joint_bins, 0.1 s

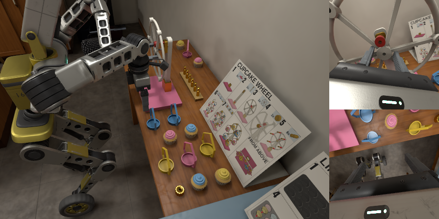R joints -19 132 35 108 -50 87 -144, 373 -278 229, 0 0 -100, 0 -100 0, 110. L joints 130 3 -121 120 -149 92 100, 491 -13 256, 100 -2 0, -2 -86 -51, 53. Torso joints 236. Base. Camera 274 -897 768, 21 69 -70, 96 -29 0

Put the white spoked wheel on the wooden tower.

128 128 128 128 128 128 128 255 129 128 129 129 129 128 128 31 128 128 128 128
